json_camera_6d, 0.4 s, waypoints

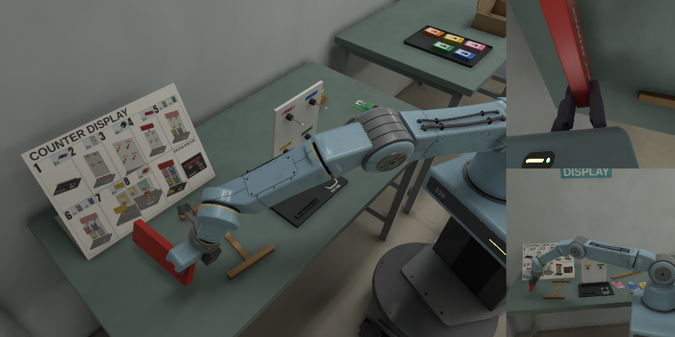R -141 215 872, -41 70 59, 61 -27 75, 20. Base. Camera 850, 0 -71 -70
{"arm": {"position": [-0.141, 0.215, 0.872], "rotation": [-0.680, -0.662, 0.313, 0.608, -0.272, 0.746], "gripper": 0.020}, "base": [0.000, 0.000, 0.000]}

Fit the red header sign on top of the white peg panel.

{"arm": {"position": [-0.109, 0.117, 0.845], "rotation": [-0.344, -0.796, 0.499, 0.885, -0.098, 0.455], "gripper": 0.000}, "base": [0.000, 0.000, 0.000]}
